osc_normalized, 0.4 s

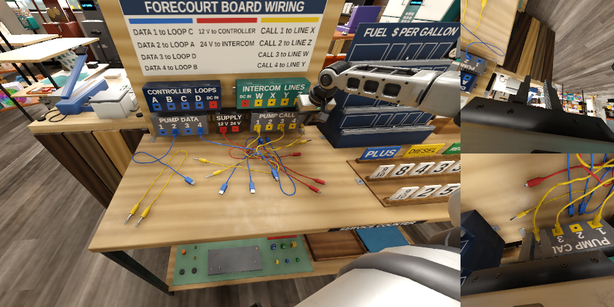R 517 -506 120, 34 -11 -93, 31 95 0, 13. L 445 330 240, 64 0 -76, -1 100 0, 27. Base. Head -23 43. Camera 116 -33 471, 67 -29 -68, -39 -92 0

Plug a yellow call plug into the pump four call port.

[0.040, -0.016, -0.240, -0.006, -0.011, 0.007, 0.99, 0.000, 0.000, 0.000, 0.000, 0.000, 0.000, 0.51, 0.000, 0.000, 0.000, 0.000, 0.000]
